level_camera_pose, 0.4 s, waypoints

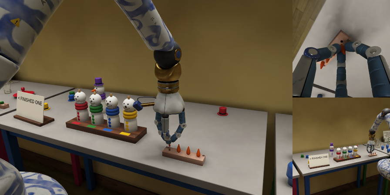R 56 334 615, 1 100 0, 33 0 94, 7, tips 0 -9 146, 13 8 145, -8 5 145. Base. Camera 392, -1 31 95, 100 4 0
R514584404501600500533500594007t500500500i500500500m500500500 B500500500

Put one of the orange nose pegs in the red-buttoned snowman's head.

R514583404501600500533500594000t500507497i490494495m510495494
